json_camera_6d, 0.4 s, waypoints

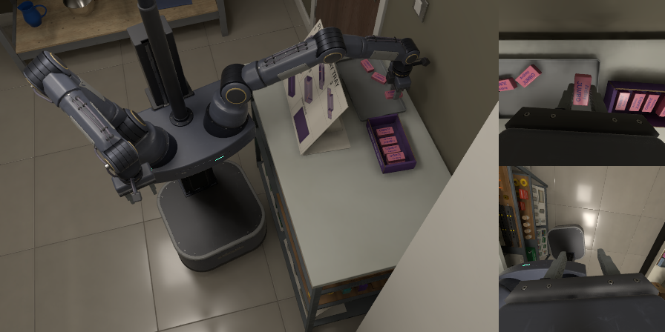R -321 87 1440, 6 51 86, -90 40 -17, 60. L 553 -279 1824, 7 51 86, 14 85 -51, 29. Base. Camera 1545, -6 -51 -86
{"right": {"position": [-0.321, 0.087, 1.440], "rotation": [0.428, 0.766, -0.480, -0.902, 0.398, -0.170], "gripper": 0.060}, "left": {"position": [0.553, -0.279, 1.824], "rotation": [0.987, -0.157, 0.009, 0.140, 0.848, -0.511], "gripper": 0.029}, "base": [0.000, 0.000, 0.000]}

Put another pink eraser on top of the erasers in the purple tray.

{"right": {"position": [-0.320, 0.087, 1.440], "rotation": [0.428, 0.766, -0.480, -0.901, 0.399, -0.169], "gripper": 0.060}, "left": {"position": [0.530, -0.144, 1.737], "rotation": [0.985, -0.171, 0.020, 0.158, 0.847, -0.508], "gripper": 0.018}, "base": [0.000, 0.000, 0.000]}
